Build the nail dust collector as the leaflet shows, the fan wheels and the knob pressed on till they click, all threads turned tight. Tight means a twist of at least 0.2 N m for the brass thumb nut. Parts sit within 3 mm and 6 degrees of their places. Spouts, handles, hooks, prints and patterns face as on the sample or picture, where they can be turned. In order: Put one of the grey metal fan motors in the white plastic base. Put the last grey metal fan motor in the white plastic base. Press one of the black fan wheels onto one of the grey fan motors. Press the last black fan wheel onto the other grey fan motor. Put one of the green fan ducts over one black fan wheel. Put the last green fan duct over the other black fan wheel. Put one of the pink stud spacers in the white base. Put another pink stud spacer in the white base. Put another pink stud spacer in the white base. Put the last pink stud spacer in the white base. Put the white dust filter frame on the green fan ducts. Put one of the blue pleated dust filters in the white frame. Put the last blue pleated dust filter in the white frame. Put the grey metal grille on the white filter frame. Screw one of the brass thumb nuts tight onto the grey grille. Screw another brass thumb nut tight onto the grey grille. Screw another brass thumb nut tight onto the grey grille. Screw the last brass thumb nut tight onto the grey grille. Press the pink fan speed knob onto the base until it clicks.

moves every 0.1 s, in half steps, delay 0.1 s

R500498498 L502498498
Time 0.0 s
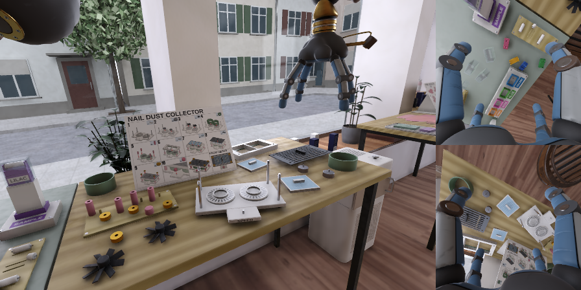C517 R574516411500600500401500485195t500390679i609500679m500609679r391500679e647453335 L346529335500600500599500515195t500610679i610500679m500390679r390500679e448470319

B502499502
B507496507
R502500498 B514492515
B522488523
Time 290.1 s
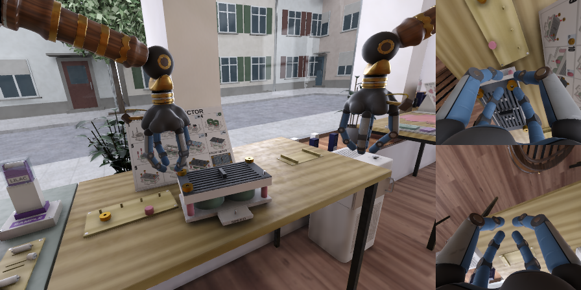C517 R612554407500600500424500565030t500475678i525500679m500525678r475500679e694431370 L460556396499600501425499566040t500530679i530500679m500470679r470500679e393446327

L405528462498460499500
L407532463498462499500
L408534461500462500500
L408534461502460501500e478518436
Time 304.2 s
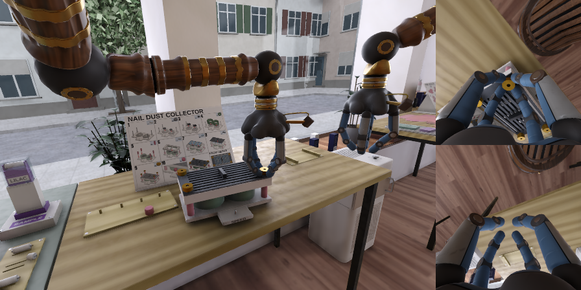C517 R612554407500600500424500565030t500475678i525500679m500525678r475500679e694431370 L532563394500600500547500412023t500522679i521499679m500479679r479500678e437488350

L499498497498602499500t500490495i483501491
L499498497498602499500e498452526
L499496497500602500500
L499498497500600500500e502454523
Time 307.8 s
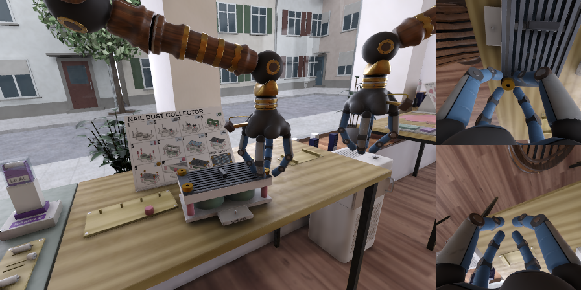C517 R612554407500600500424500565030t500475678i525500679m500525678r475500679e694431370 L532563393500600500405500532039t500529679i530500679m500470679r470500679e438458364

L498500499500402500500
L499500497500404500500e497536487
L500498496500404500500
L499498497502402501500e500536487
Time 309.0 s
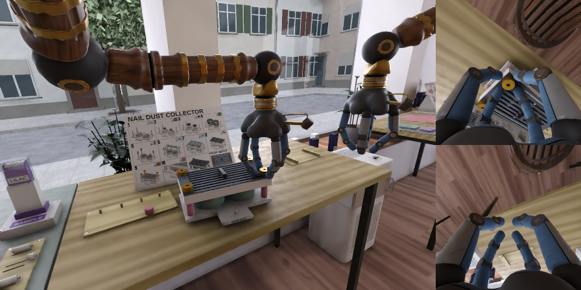C517 R612554407500600500424500565030t500475678i525500679m500525678r475500679e694431370 L532562394500600500536500407039t500529679i530500679m500470679r471500679e436485352

L501500498500398500500t500495500i495500500m500505500r505500500
L501498498500396500500e520552474
L500500496502414501500t500495500i495500500m500505500r505500500
L500500496502456501500t500495500i495500500m500505500r505500500
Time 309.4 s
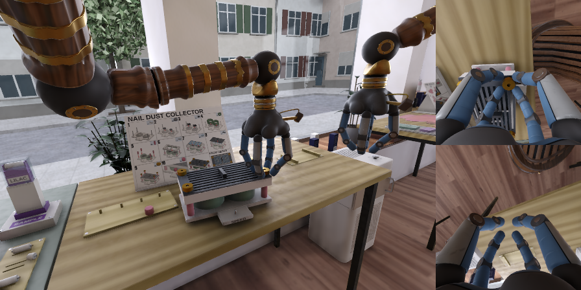C517 R612554407500600500424500565030t500475678i525500679m500525678r475500679e694431370 L532563394501600499591499458031t500525679i526500679m500474679r474500679e439496345

Lt500495500i495500500m500505500r505500500
Lt500501500i494500500m500505500r505500500
Lt500497498i496500498m500504498r504500498
L499500497500522500500t500493496i491500495m500509495r509500495
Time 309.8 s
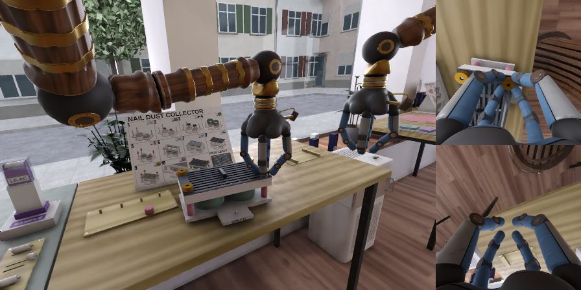C517 R612554407500600500424500565030t500475678i525500679m500525678r475500679e694431370 L532562393500600500595500469027t500524680i523500680m500477680r477500680e440500343

L499502497500564500500t500488494i485500491m500515491r515500491e490462524
L499500497500594500500t500488494i484501491m500516491r517499491
L499498497500604500500m502515492e488442534
L499498497500604500500i485503492r515497492
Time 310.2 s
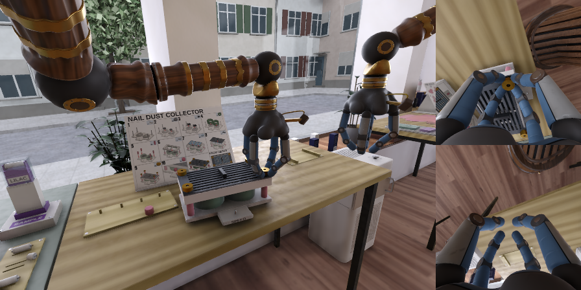C517 R612554407500600500424500565030t500475678i525500679m500525678r475500679e694431370 L532563393500600500567500426023t500521678i521498678m498479678r479502678e438493347

L499498497500602500500m503515492e494448530
L499498497498602499500i485504492
L499498497498602499500e497450528
L499498497500602500500
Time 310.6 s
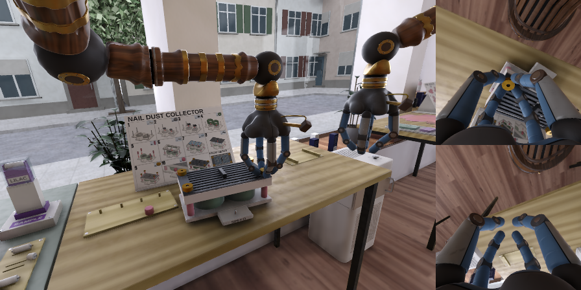C517 R612554407500600500424500565030t500475678i525500679m500525678r475500679e694431370 L532563393500600499496499400022t500521678i522499678m499479678r479501678e436482353

L499498497500600500500e502452523
L499498497500600500500
L499498497500598500500e505458521
L499498497500598500500i485504492m503515492r515496492
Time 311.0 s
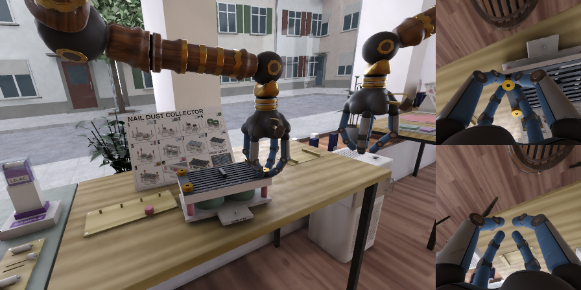C517 R612554407500600500424500565030t500475678i525500679m500525678r475500679e694431370 L532563393499600500428500431023t500521678i521499678m499479678r479501678e436472358

L499498497500598500500e508460520
L499498497500598500500
L499498497500598500500e510464516
L499498497500598500500
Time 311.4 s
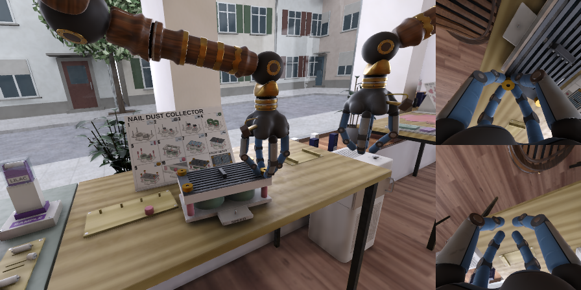C517 R612554407500600500424500565030t500475678i525500679m500525678r475500679e694431370 L532563394499600500400499498023t500521678i522499678m500479678r479501678e437463362

L499498497500598500500e511466514
L499498497500598500500t500491496i486510493m503512494r513496493
L497498496500598500500t500492496i488511494e513468513
L497498496500598500500t500490495i486510493m502513493r514497493
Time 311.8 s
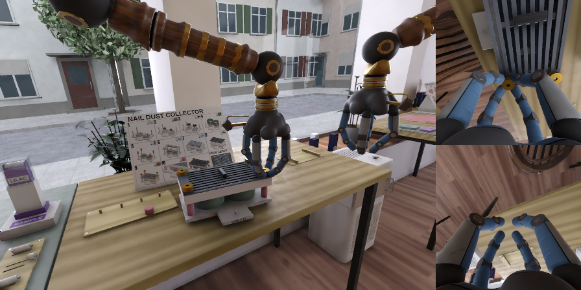C517 R612554407500600500424500565030t500475678i525500679m500525678r475500679e694431370 L532563393500600500425500566023t500522678i522497678m501479678r479499678e438456365

L497498496500598500500i484509492m501515492r515498492e508468511
L497498496500598500500i486501492
L499498497500598500500i486499493e509472509
L499498497500598500500r515499492
